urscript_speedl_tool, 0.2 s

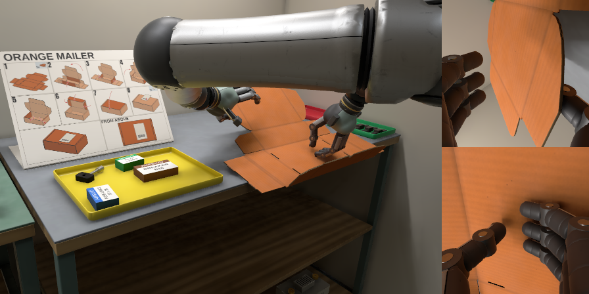R 302 340 1005, -34 88 33, 64 47 -60, 16, tips 0 -19 145, 23 14 145, 0 15 145, -23 15 145. L 72 235 1040, 58 28 77, -61 78 17, 61, tips 0 38 145, 23 -41 147, 0 -41 147, -23 -40 147. Base. Camera 367, 2 33 94, 100 -5 0

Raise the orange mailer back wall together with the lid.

speedl(in_tool([0.000, 0.000, 0.000, 0.00, 0.00, 0.00]), a=5) # right
rq_move(202) # right
set_thumb([0.000, 0.000, 0.000]) # right
set_index([0.000, 0.009, 0.002]) # right
set_middle([0.000, 0.012, 0.002]) # right
set_ring([0.000, 0.010, 0.002]) # right
speedl(in_tool([0.049, -0.111, -0.040, 0.39, 0.26, 0.91]), a=5) # left
rq_move(114) # left
set_thumb([0.000, 0.040, 0.002]) # left
set_index([0.000, -0.006, 0.000]) # left
set_middle([0.000, -0.010, -0.002]) # left
set_ring([0.000, -0.012, 0.000]) # left
set_base([0.000, 0.000, 0.00])
